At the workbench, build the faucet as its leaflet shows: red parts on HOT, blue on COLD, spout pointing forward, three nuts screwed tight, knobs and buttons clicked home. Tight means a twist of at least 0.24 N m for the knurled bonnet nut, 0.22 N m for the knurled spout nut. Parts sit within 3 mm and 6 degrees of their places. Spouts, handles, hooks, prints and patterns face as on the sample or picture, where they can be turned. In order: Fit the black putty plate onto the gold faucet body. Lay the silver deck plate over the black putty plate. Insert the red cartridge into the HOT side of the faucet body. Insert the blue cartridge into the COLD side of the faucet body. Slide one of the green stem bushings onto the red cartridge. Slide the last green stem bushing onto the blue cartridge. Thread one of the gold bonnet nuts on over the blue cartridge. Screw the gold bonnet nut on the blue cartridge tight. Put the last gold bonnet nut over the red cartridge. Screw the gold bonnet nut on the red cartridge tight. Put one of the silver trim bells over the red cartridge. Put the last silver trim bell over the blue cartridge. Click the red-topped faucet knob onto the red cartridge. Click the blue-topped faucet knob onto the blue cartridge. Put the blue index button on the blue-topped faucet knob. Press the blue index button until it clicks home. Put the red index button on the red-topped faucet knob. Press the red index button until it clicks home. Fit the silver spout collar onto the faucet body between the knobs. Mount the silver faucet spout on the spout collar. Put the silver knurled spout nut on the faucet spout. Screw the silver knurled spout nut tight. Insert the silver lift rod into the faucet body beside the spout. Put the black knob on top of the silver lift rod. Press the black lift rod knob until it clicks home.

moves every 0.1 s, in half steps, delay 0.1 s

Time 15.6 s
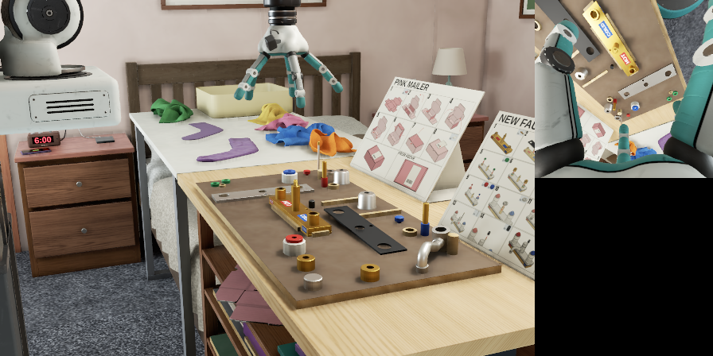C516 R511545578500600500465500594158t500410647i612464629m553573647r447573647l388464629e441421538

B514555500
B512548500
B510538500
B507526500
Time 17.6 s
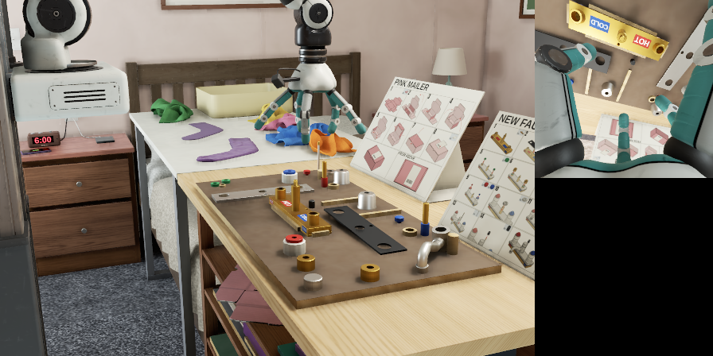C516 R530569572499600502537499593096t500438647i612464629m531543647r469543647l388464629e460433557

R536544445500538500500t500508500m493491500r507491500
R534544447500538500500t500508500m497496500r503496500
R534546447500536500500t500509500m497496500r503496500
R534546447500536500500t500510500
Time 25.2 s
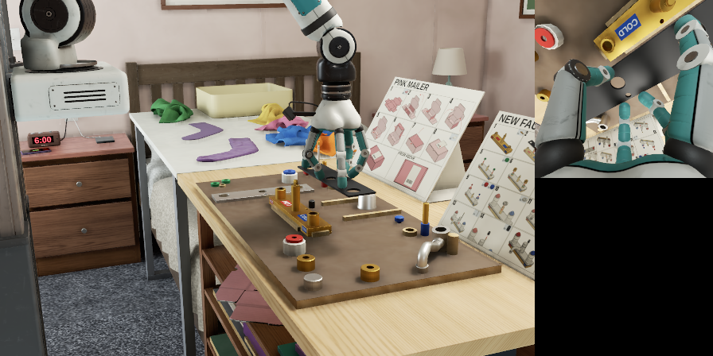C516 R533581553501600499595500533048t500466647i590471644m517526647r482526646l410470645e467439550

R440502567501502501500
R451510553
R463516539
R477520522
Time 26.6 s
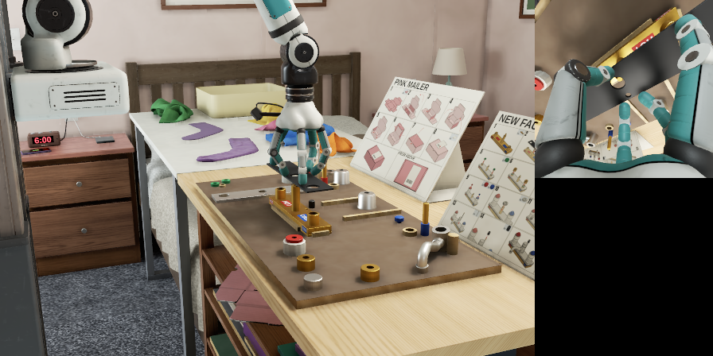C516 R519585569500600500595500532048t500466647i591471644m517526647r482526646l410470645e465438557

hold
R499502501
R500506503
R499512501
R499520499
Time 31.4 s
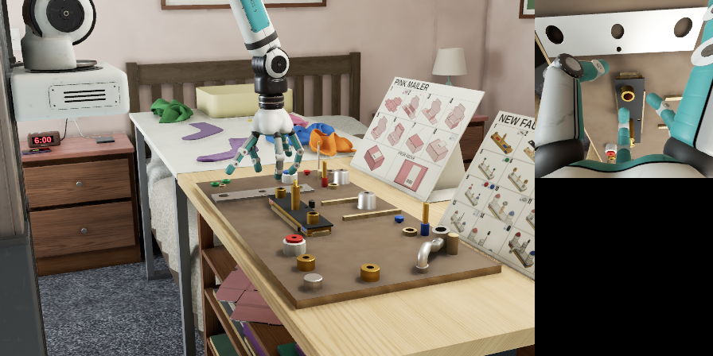C516 R504593603500600499573500431071t500456647i613463629m526535647r474535647l387463629e461442578

R481516538501536499500
R483524531501536499500
R484532524500536500500
R489538517500536500500
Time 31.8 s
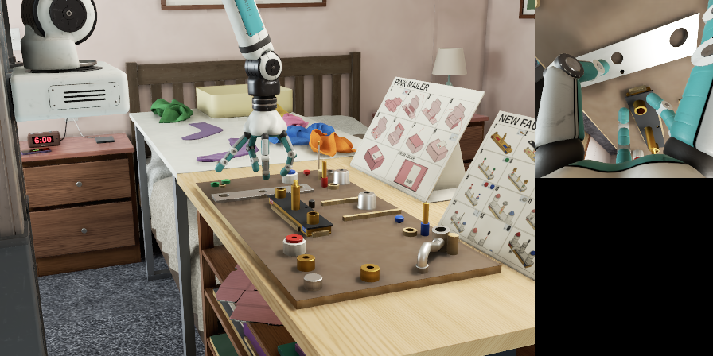C516 R499598611500600499549499413071t500456647i613463629m526535647r474535647l387463629e461446584

R493542513501534499500
R496536504503526500500
R497526500501516501500
R500514497
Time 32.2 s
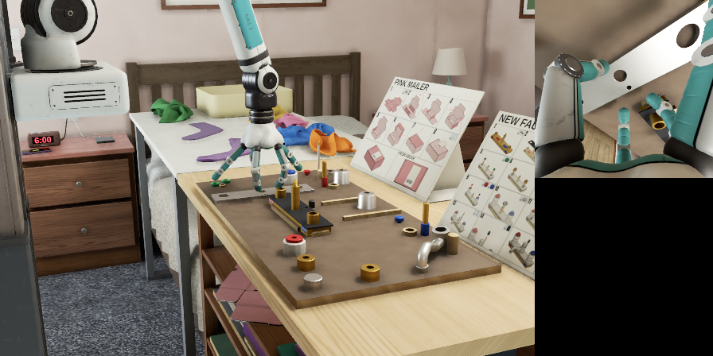C516 R499605613500600500531500405071t500456647i613463629m526535647r474535647l387463629e463451587

R499506499
hold
hold
R500504497
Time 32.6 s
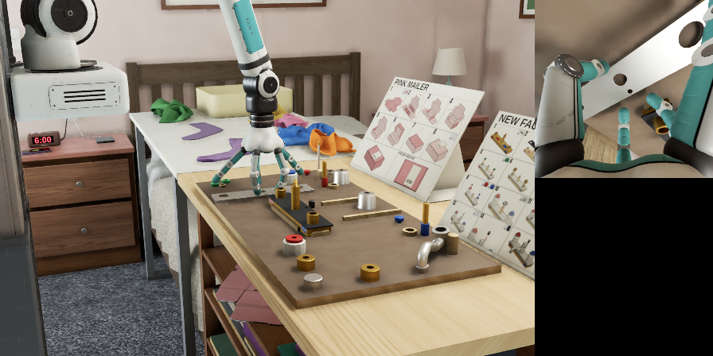C516 R499606613500600500530500405071t500456647i613463629m526535647r474535647l387463629e464452588

R501510499501500499500
R500512500
R499510499
hold
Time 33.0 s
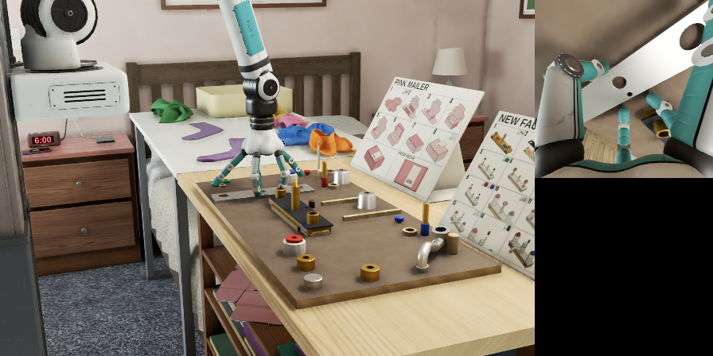C516 R499607614500600500530500405071t500456647i613463629m526535647r474535647l387463629e464453588

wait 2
R499502499t500504500m498497500r502497500
R499504499t500506500m497496500r503496500
Rt500506500r503496500
Rt500506500m497496500r503496500
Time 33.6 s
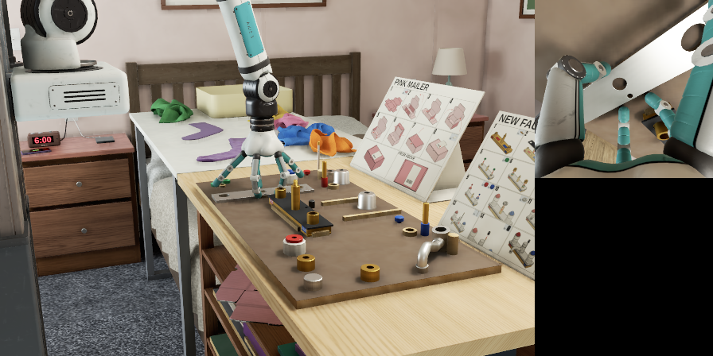C516 R499608614500600500530500405063t500461647i613463629m523532647r477532647l387463629e465454588

Rt500506500m497496500r503496500
Rt500501500m497496500r503496500
Rm497496500r500499500
Rt500499499m497495500
Rm497495499
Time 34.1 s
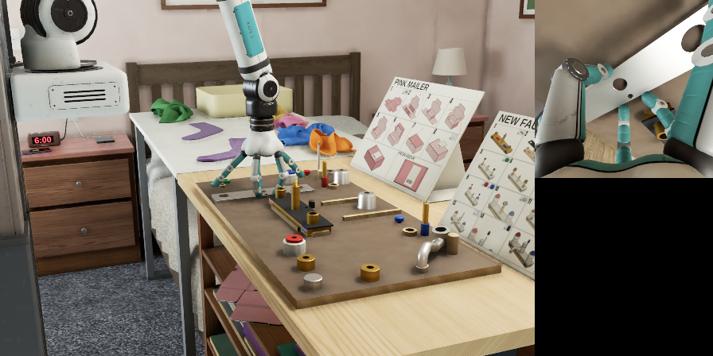C516 R499608614500600500530500405056t500463647i613463629m521528647r479529647l387463629e465453588

Rt500503499m499499499r501499499
Rt500508498i498501502m497495498r504495498l503501502
Rt500509498i497501503m496495498r504494498l505502505
Rt500508497i496501504r504495498l506502505
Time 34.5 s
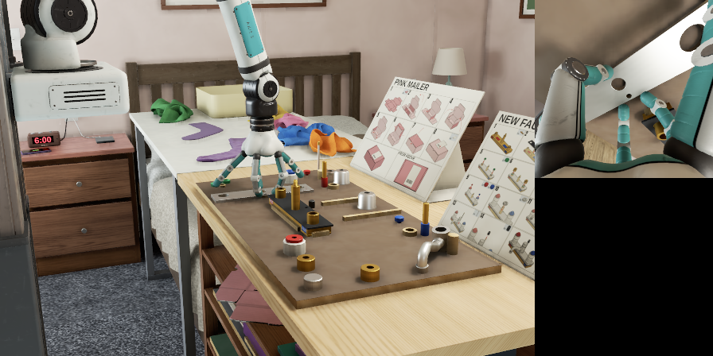C516 R499608614500600500530500405050t500467646i611464630m519527647r481527646l389464631e465453588

Rt500507497i495502504m496494497r503495498l505502504
Ri494502505m496493497r504494498l504501504
Rt500509497i494502505l505502504
Ri495502504m496492497r504493498l505502504
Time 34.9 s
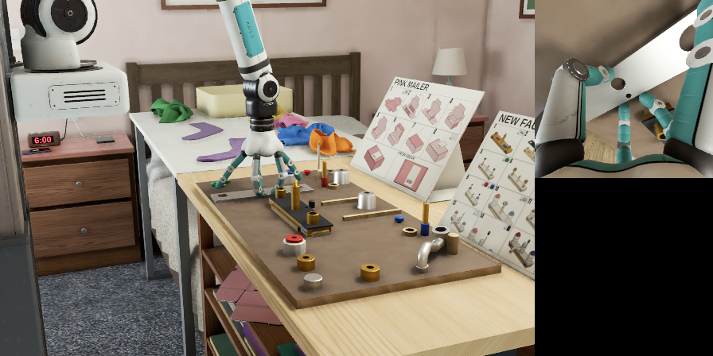C516 R499608614500600500530500405049t500467646i605466635m518527646r482527646l394466635e465453588

Rt500510496i495502504m495491496r504493497l504501503
R500500497t500511496r504492497l503501502
Rt500512495i496501502m495490495r505491496l503501502
hold
Rt500514494i497501501m494489495l503501502
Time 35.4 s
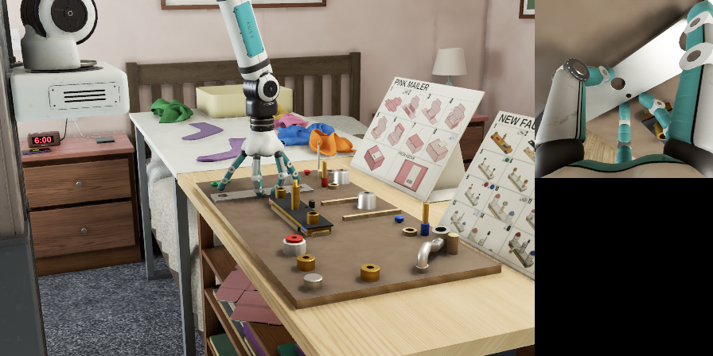C516 R499608614500600500530500405048t500467646i598468640m517527646r483527646l401468640e465453588

Rt500515494i497501502m494488495r506490495l503501502
hold
Rt500517493i496501503m494487494r506488495l503501502
R499498499t500515494i495502503m494488495r505489496l504501502
R497496497t500514494i495501503m495489495r504490496
R499492499t500513495m496490496r503491497l503501502
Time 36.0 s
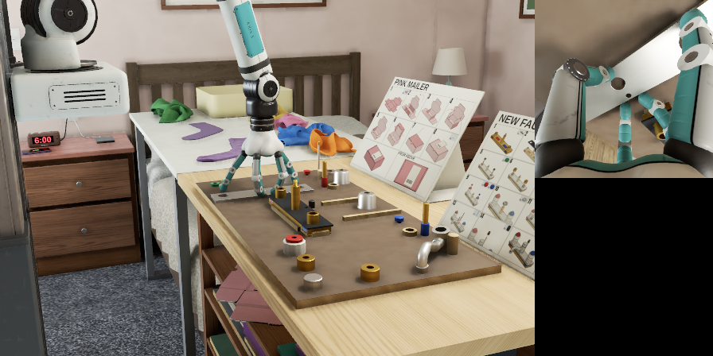C516 R499608614500600500530500405048t500467646i594470643m516526646r484527646l405469642e464453588

R500488497t500512496i497501501m497491497r503492497l504501502
R500486497500498500500t500511496r502493497
R500478494500490500500l502501501
R501464490500478500500i499500500m498492497l502501501
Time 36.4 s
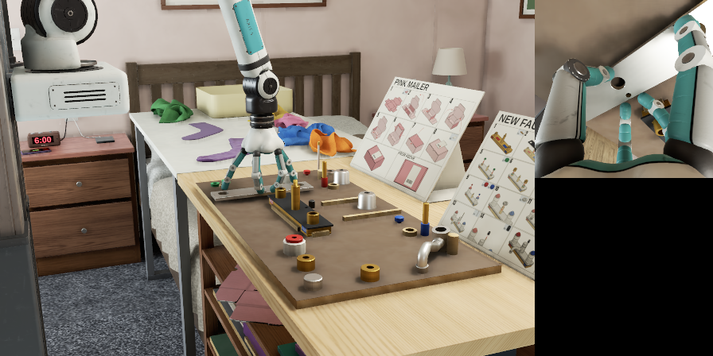C516 R499605614500600500532500405047t500466646i590471645m516526646r484526646l409470644e463451587

R506458483500468500500t500510496
R510456476500464500500
R512458469500462500500l501500500
R514462463500462500500l501500500
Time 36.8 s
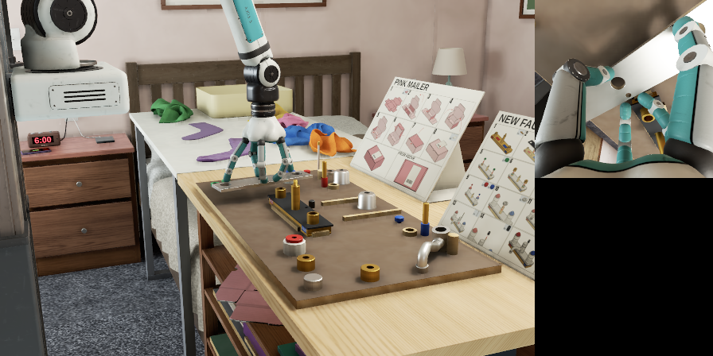C516 R500597610500600500553500415047t500466646i589471645m516526646r484526645l410471645e461444582

R516466459500462500500r501494498
R516468459500460500500
R517470458500460500500
R519472456500462500500
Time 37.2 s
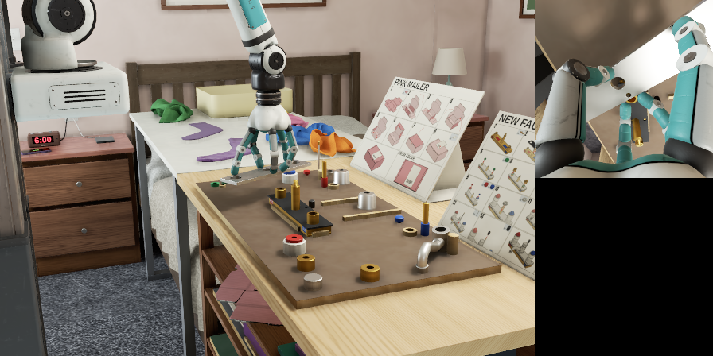C516 R504589602500600500575500434047t500466646i589471645m516526646r484526645l411471645e459439575

R519474456500462500500
R517476455500462500500
R519476453500460500500
R519478453500460500500
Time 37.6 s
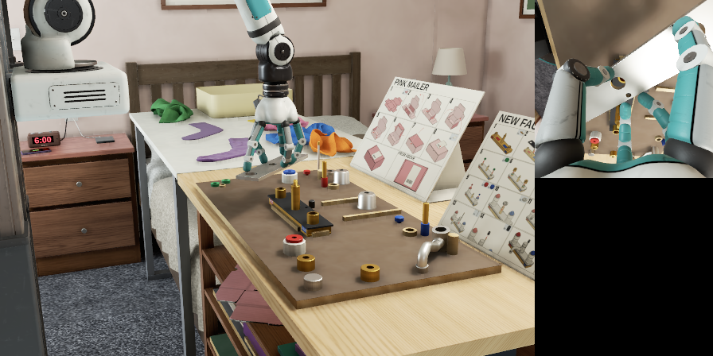C516 R509583592500600500592500462047t500466646i589471645m516526646r484526645l411471645e459436569

R520480452500462500500
R520480452500462500500
R519482451499460499500
R519484451499460499500
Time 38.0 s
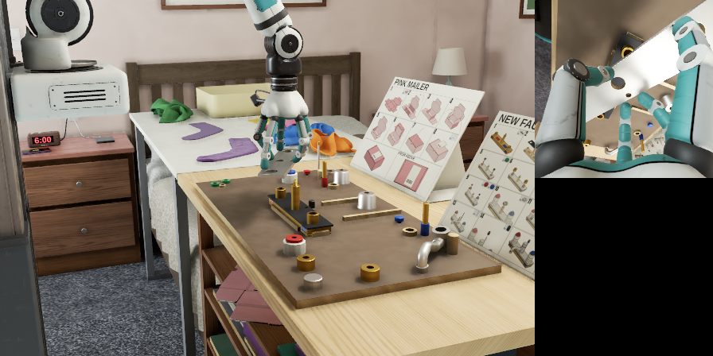C516 R513580583500600500599500486047t500466646i589471645m516526646r484526645l411471645e459433563

R519490451500462500500
R522498451500462500500
R519508456499462501500
R513520465499466501500
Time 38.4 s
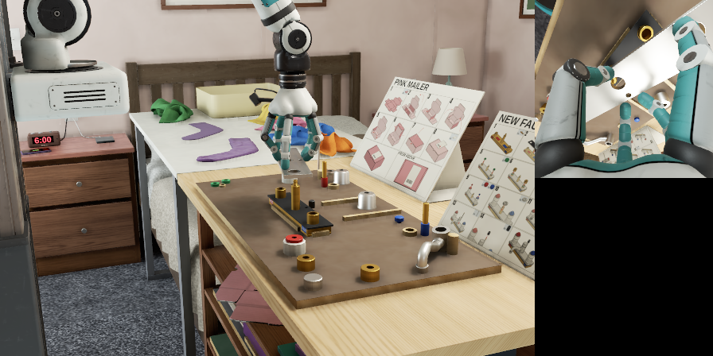C516 R518578573500600500599500515047t500466646i589471645m516526646r484526645l411471645e461434558

R507526476500474500500
R503522489500486500500
R501512496499494499500
hold
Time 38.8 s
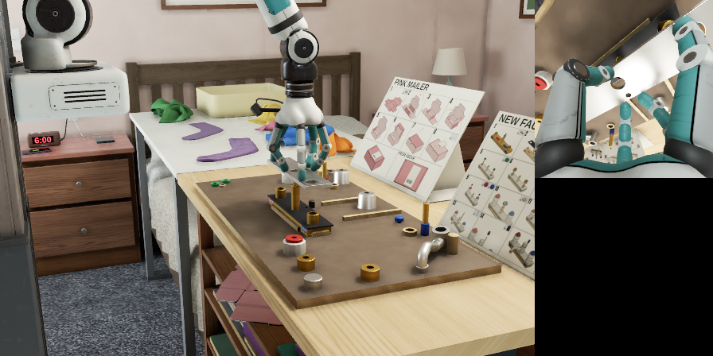C516 R520583569500600500595500532047t500466646i589471645m516526646r484526645l411471645e464437557

hold
hold
R499502501501500499500
R499506501503500500500
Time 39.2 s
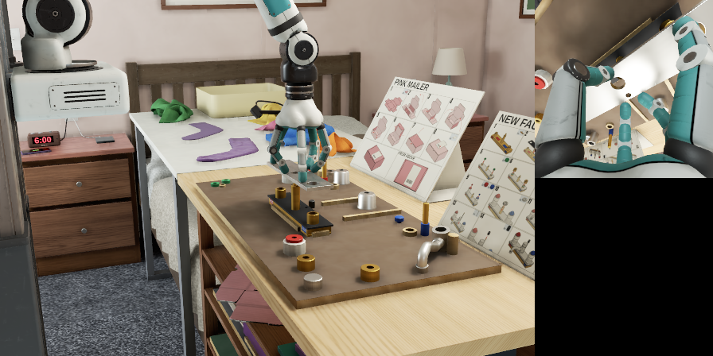C516 R519583569500600500595500532047t500466646i589471645m516526646r484526645l411471645e464437557

R499512501
R500518500
R499522499
R497522497
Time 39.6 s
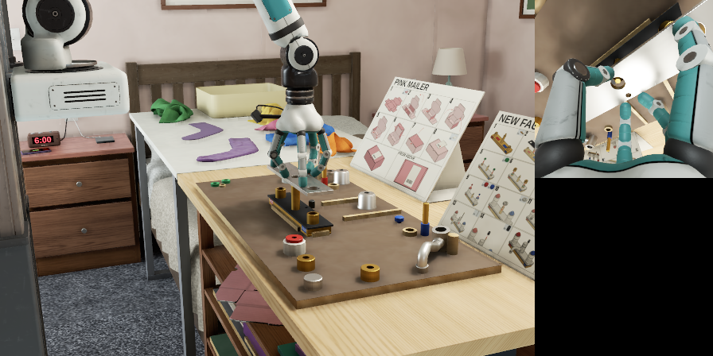C516 R520587570500600501595500532047t500466646i589471645m516526646r484526645l411471645e466439557

R497516497
R499512499
hold
hold
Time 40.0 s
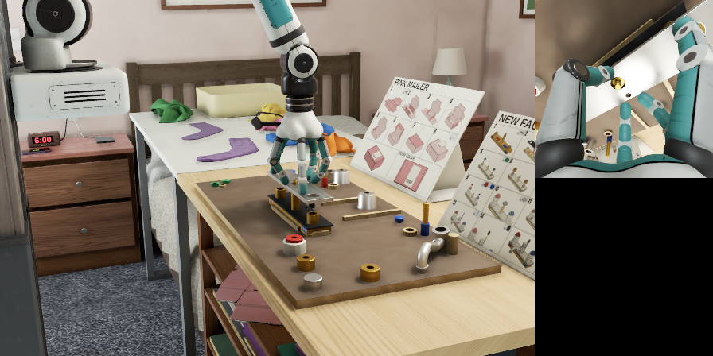C516 R519590570500600501595500532047t500466646i589471645m516526646r484526645l411471645e468441558

hold
R499506499
R499516499
R499526499
R499530499
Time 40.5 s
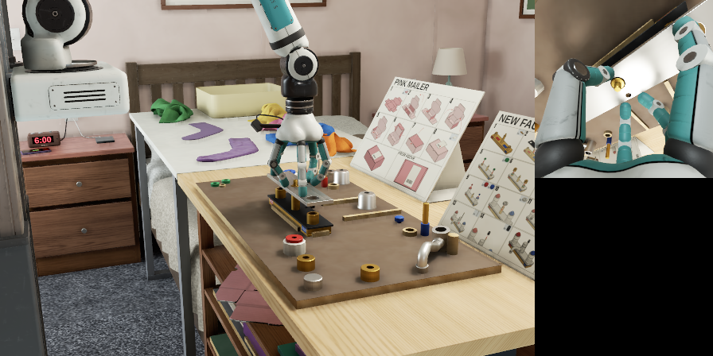C516 R519592570500600501595500532047t500466646i589471645m516526646r484526645l411471645e470443558

R499528499
R499522499
R497520497
R499522499
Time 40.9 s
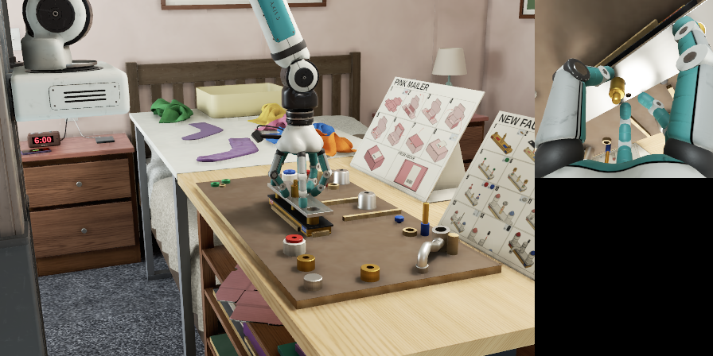C516 R519598570500600501595500532047t500466646i589471645m516526646r484526645l411471645e473447559

R499522499
R499516499
hold
R499502499
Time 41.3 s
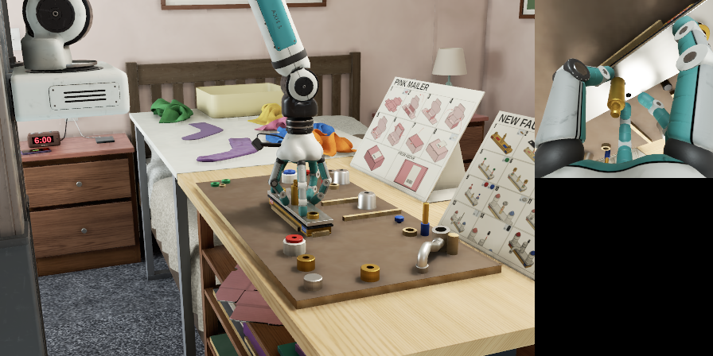C516 R519602570500600501595500532047t500466646i589471645m516526646r484526645l411471645e475449559

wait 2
Rm498493497
R499498499t500505498i506498497m501497499r499497499l494498497
R499496499t500497499i513496493m506503500r494504500l484495491
R499494499t500491500i518495489m509508501r491508501l485495491
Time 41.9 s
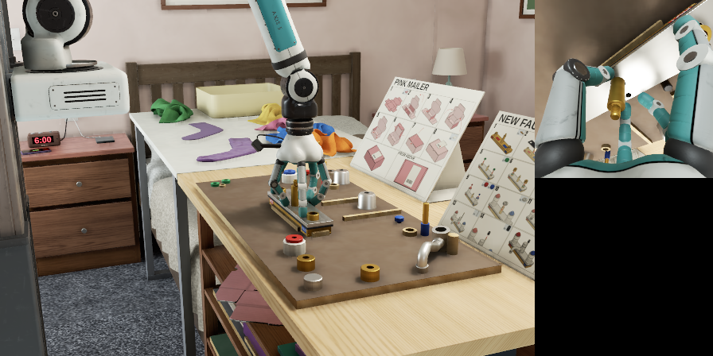C516 R519602570500600501595500532047t500468645i594469643m517526645r483526645l405469642e474449559

R499486499m508509501l485495490
R499472501t500493501i511497491r495506501l489497491
R503446511i508497494l492497493
R508426528
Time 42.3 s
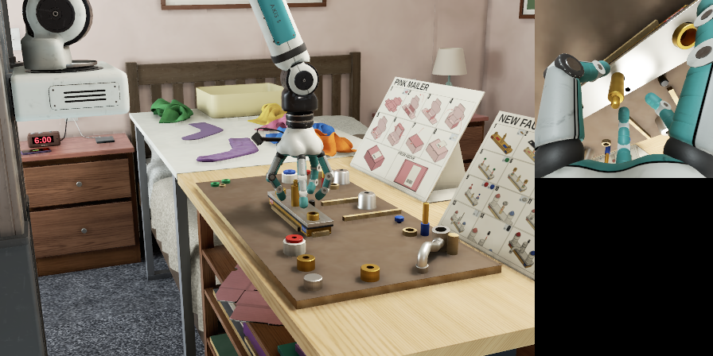C516 R520595571500600501595500532068t500458646i609465632m525534646r475534646l390464631e471445559

R515428555
R525444579500502500500i501500499l499500499
R532468598
R534490606
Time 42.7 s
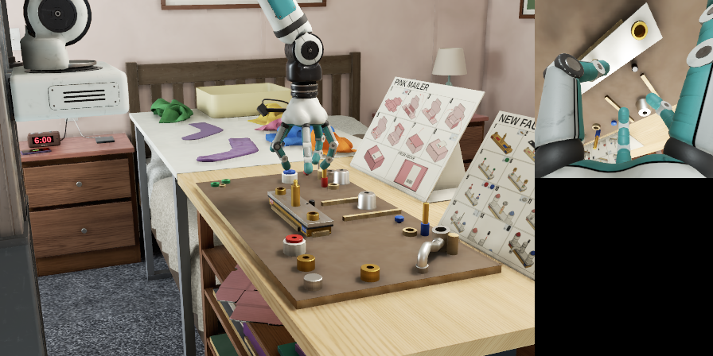C516 R525583587500600500595500531069t500457646i612464629m525535646r475534646l388463630e465441565

R534506606
R533514605
R533518605
R533520602
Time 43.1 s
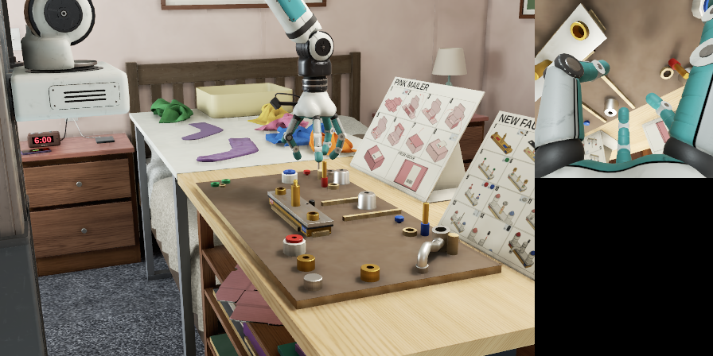C516 R532585610500600500595500531069t500457646i613463629m525535646r475534646l388464629e469450577

R532520595
R528520585
R521518561501502499500
R512514535
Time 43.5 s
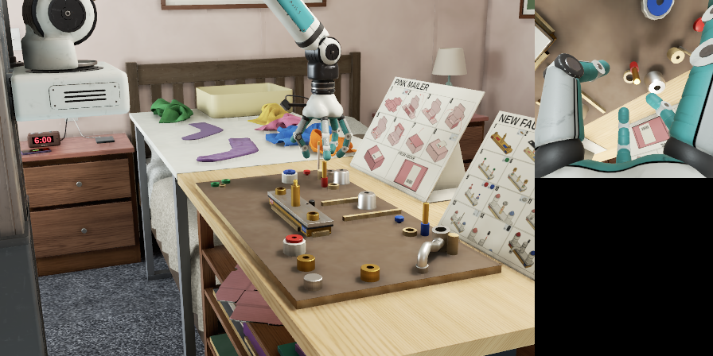C516 R538589628500600500595500530069t500457646i613463629m525535646r475534646l388464629e471462586

R504508513
hold
hold
hold
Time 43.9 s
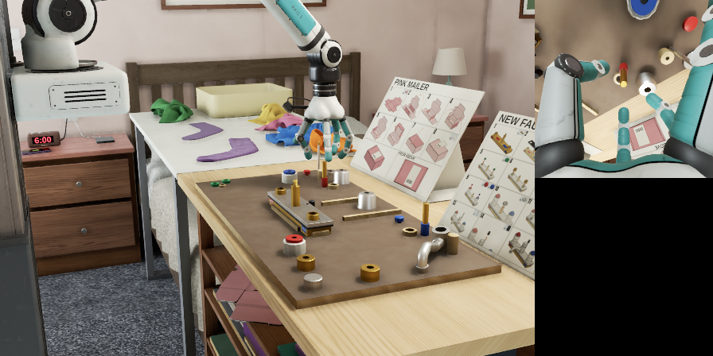C516 R538590630500600500595500530069t500457646i613463629m525535646r475534646l388464629e472463587

R499510499t500501500m499499500r501499500
R499518499t500505500m497496500r503496500
R499526499t500508500m495493500r505493500
R500528497500498500500t500510500m494491500r506492500
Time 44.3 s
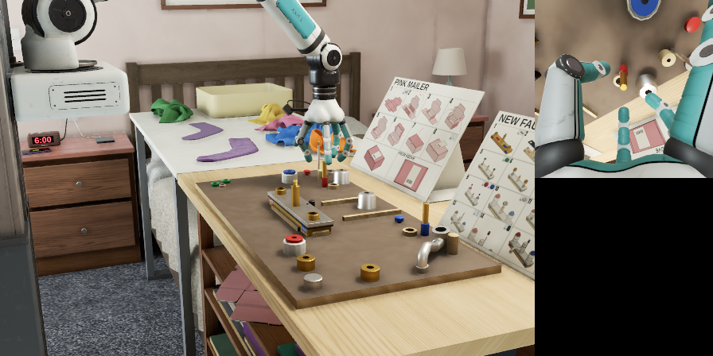C516 R538593630500600500595500530061t500462646i613463629m523531647r477531646l388464629e473465588

R499528496t500511500m493490500r507491500
R499522496500500500500t500502499i499500501m499498499r501498499
R499512499t500506498i496501504m497495498r503495498l503501503
Rt500502500i500499500m499499500r501499500l499500500
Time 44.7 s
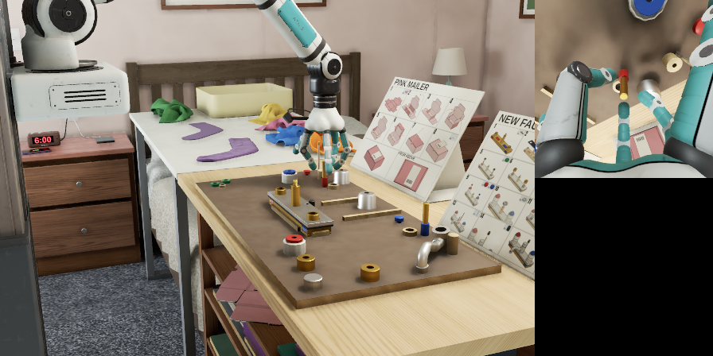C516 R538598630500600500595500530045t500469646i612464630m518524646r482525646l388464630e474469589

Ri501500499m498498501r502498501
Rt500501501m499499501r501498501
Rt500502499m499498499r501499499
Rt500500501m500499500r500500501
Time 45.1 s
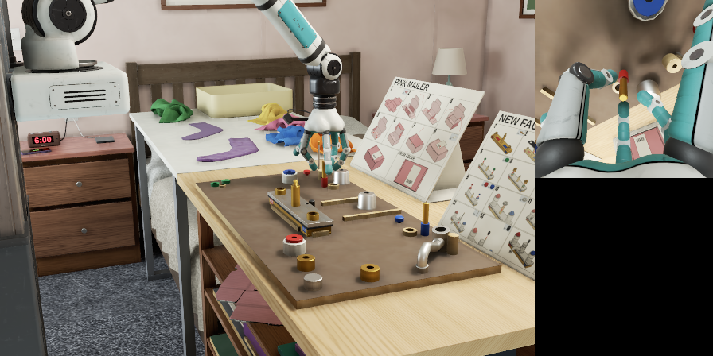C516 R538598630500600500595500530038t500473646i610464632m516522646r484522646l388464631e474469589

R499500496t500503500m498497500r502498500
Rt500503501r502497501
Rt500505500m497497500r503496500
Rt500505500m497496500r503496500
Rt500505500r503496500
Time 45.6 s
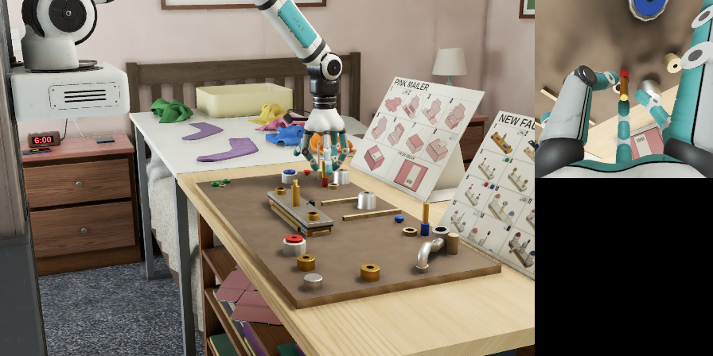C516 R538598630500600500595500530030t500478647i610464632m514519646r486519647l389464631e474469588

Rt500505500m497496500r503496500
Rt500505500m497496500r503496500
Rt500505500m497496500r503495500
Rt500505500m497496500r503495500
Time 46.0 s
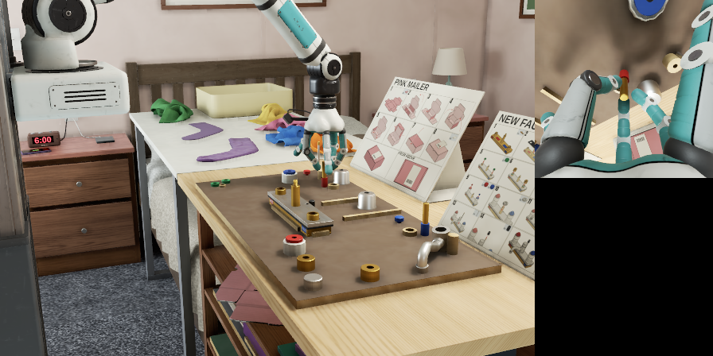C516 R538598630500600500595500530017t500484647i610464632m510514647r490514647l389464631e474469588

Rt500505500m497496500r503495500
Rt500505500m497496500r504495500
Rt500505500m497496500r504495500
Rt500501500m497495500r502498499
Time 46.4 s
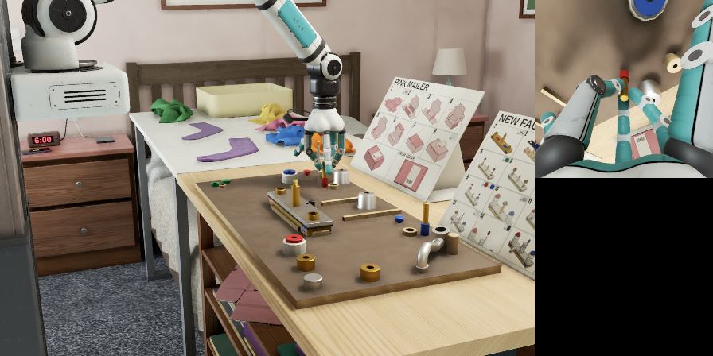C516 R538598630500600500595500530009t500488647i610464632m508511647r492510648l389464631e474468588

Rt500511493i501499499m494491494r507491493l500499500
Rt500523484i499500501m488483486r513483485l503501502
Rt500531474i496501504m483478478r518477478l506502505
Rt500530475i493502506r517478479l506502505
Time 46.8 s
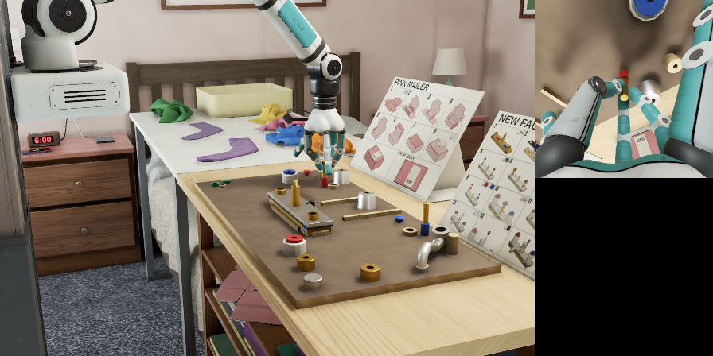C516 R538598630500600500595500530005t500490646i609464633m507509647r493508646l392465633e474469588

Rt500529476i493502506l506502505
Rt500528477i494502505l506502505
R499496496l506502504
R497488494i497501502l506502504
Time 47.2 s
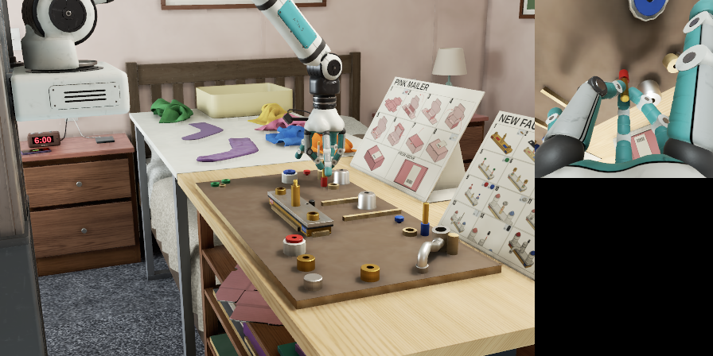C516 R538598630500600500595500530005t500491645i602467639m507509646r493509646l398467639e474468588

R489480486
R475474469m483478479l505501503
R461470449500498500500
R448466433
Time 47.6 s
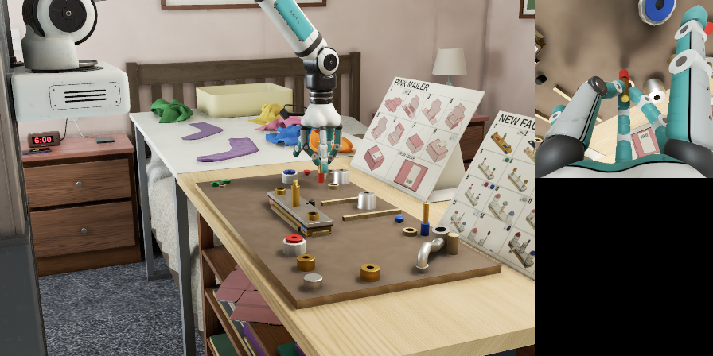C516 R534592624500600500595500531005t500491645i597468642m507509646r493509646l404469642e471460585

R440466425500498500500t500528478l502501501
R436468420
R437472419499498501500
R437476419m482478479l502501501
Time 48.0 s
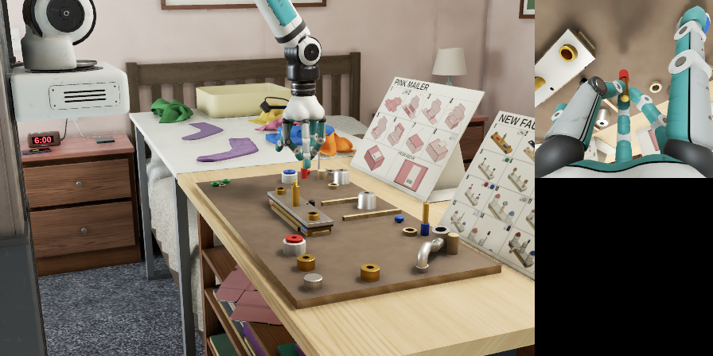C516 R519585606500600500595500533005t500491645i597468642m507509646r493509646l406470643e464445577

R441484423500498500500
R447494432
R458504449t500527478l502501501
R475514469
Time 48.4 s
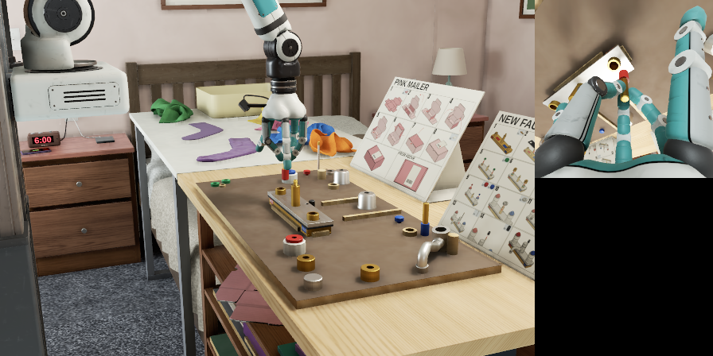C516 R510584594501600500594499533005t500491645i597468642m507509646r493509646l408470644e459437570

R489516486
R497510494499500501500
Rl502500500
R499500499
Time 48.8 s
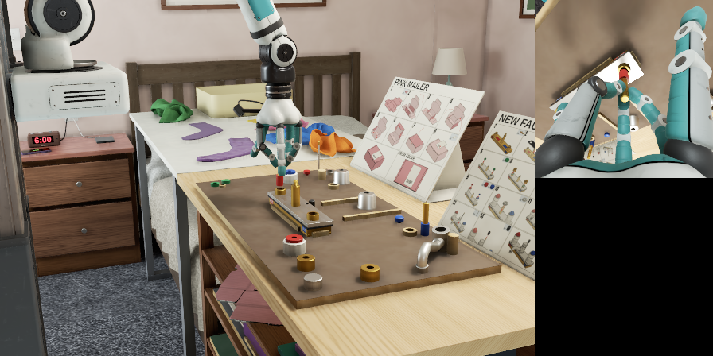C516 R509586592500600500594500533005t500491645i597468642m507509646r493509646l410471645e460437570

hold
R500502497
R500504497501500496500
R499506496
R499510496501498496500
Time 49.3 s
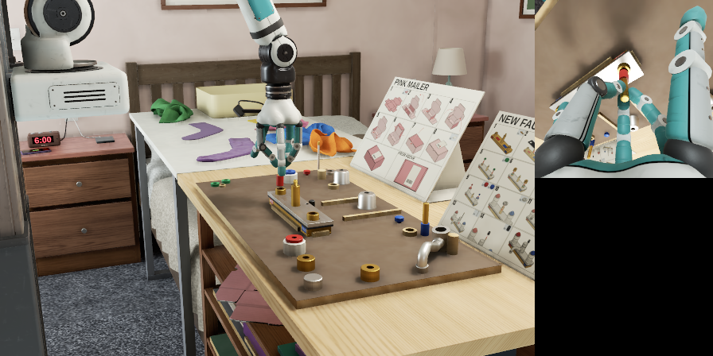C516 R509586592502600500594498533005t500491645i597468642m507509646r493509646l411471645e460437570

R499514496
R499512499
R499508499
hold
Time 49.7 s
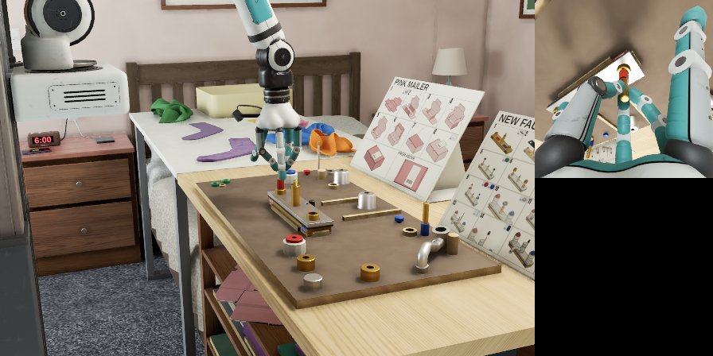C516 R509588592503600501594497534005t500491645i597468642m507509646r493509646l411471645e461438570

R499504496
hold
hold
R499506499
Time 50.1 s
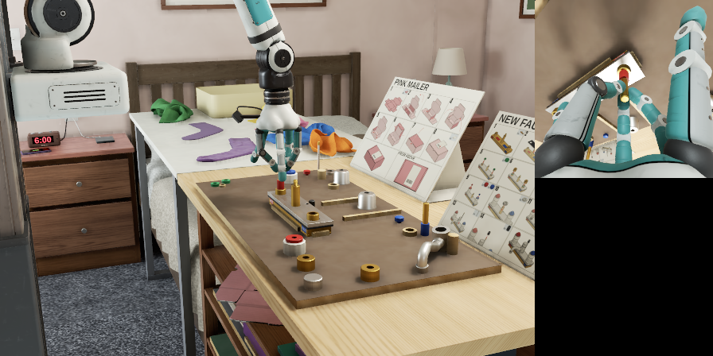C516 R509589592503600501594497534005t500491645i597468642m507509646r493509646l411471645e461438570

R499512499t500527479m482478478
R497516497
R497518497
R497518497
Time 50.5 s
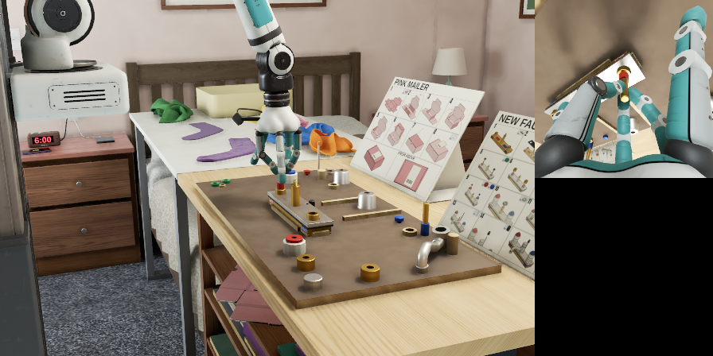C516 R509591592503600501594497534005t500491646i597468642m507509646r493509646l411471645e463440571

R499518499
R499516499
R500514497
R499512496
